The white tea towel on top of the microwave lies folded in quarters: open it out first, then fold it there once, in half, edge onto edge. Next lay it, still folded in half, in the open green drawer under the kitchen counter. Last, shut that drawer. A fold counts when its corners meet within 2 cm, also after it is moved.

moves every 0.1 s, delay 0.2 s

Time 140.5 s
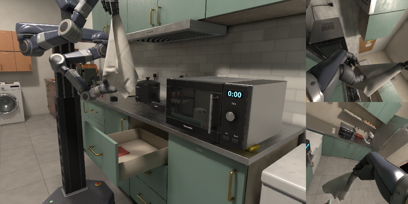C511 R459444485520597487522482404000t513542625i520551626m504551627r487547621l473549609e395460512 L446518518536447423410501457036t515478624i521427625m504428625r488427621l472425609e349500565

hold
hold
hold
hold
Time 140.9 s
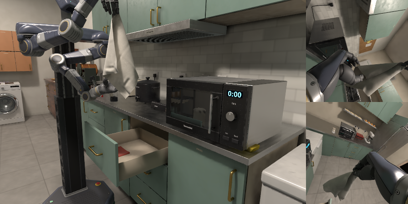C511 R459443485520597488522483404000t513542625i520551626m504551627r487547621l473549609e395460512 L446518518536447423410501457036t515478624i521427625m504428625r488427621l472425609e349500565

hold
hold
hold
hold
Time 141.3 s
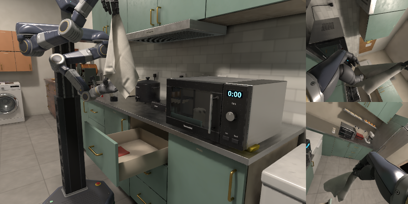C511 R459443485520597488522483404000t513542625i520551626m504551627r487547621l473549609e395460512 L446518518536447423410501457036t515478624i521427625m504428625r488427621l472425609e349500565

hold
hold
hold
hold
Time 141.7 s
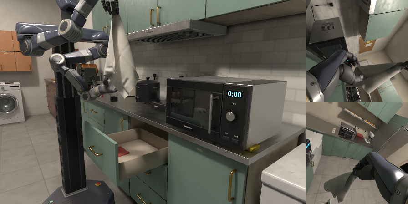C511 R459443485520597488522483404000t513542625i520551626m504551627r487547621l473549609e395460512 L446518518536447423410501457036t515478624i521427625m504428625r488427621l472425609e349500565

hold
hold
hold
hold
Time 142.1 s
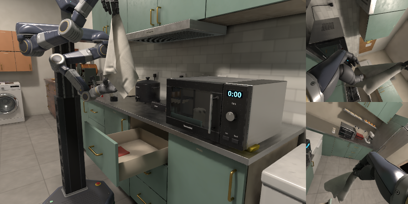C511 R459443485520597488522483404000t513542625i520551626m504551627r487547621l473549609e395460512 L446518518536447423410501457036t515478624i521427625m504428625r488427621l472425609e349500565

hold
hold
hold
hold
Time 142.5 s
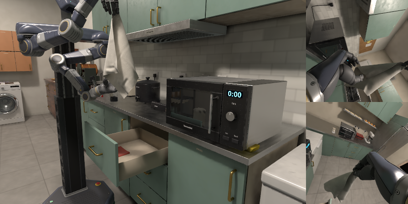C511 R459443485520597488522483404000t513542625i520551626m504551627r487547621l473549609e395460512 L446518518536447423410501457036t515478624i521427625m504428625r488427621l472425609e349500565

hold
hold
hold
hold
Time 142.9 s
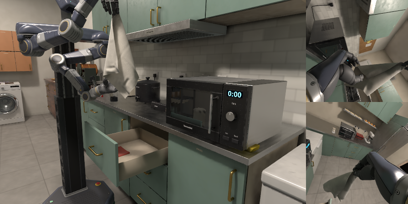C511 R459443485520597488522483404000t513542625i520551626m504551627r487547621l473549609e395460512 L446518518536447423410501457036t515478624i521427625m504428625r488427621l472425609e349500565

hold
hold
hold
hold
